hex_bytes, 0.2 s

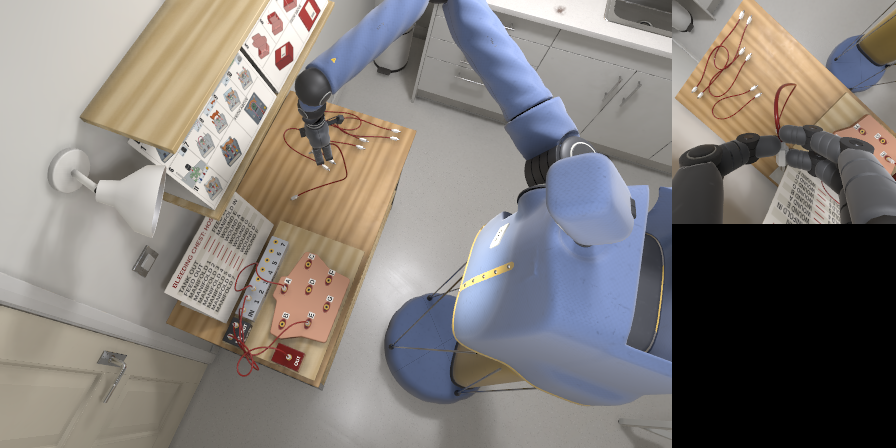R -57 1208 752, 5 99 9, 29 7 -95, 1, tips 0 -15 159, 15 4 160, -15 13 160. Base. Camera 2438, 0 93 38, 100 0 0

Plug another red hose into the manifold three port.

7F06F562474C8689FCFFF800800800800800800800800800800800800
